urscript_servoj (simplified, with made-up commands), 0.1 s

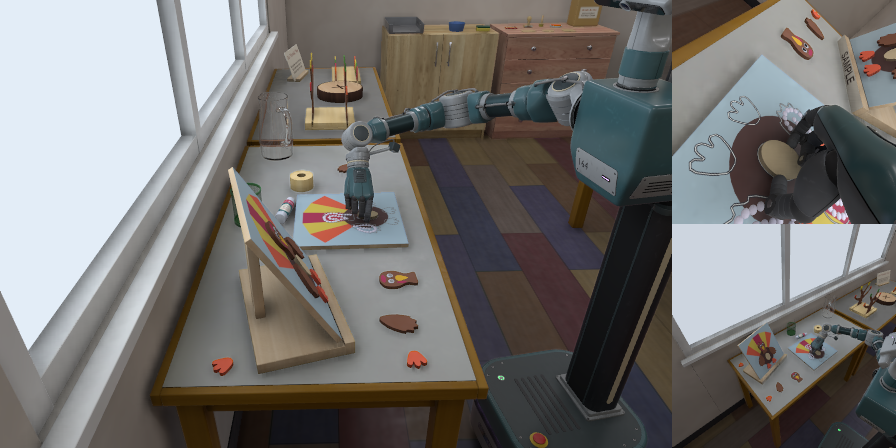R joints 54 60 -60 79 109 -72 -73, 529 -282 9, -1 0 -100, 15 99 0, 20, tips 17 22 106, 17 71 107, 6 44 67, -10 41 59, -21 41 54. Torso joints 601. Base. Camera 807 847 685, -15 -85 -51, -98 18 -1
servoj([0.9411, 1.0406, -1.0395, 1.3761, 1.8978, -1.2638, -1.2738])
rq_move(202)
set_thumb([0.017, 0.022, 0.106])
set_index([0.017, 0.071, 0.107])
set_middle([0.006, 0.044, 0.067])
set_ring([-0.010, 0.041, 0.059])
set_little([-0.021, 0.041, 0.054])
set_torso([0.601])
set_base([0.000, 0.000, 0.0000])

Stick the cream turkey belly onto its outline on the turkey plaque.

servoj([0.9423, 1.0414, -1.0395, 1.3778, 1.8961, -1.2665, -1.2709])
rq_move(196)
set_thumb([0.017, 0.020, 0.106])
set_index([0.017, 0.072, 0.107])
set_ring([-0.011, 0.041, 0.059])
set_little([-0.021, 0.040, 0.054])
set_base([0.000, 0.000, -0.0004])
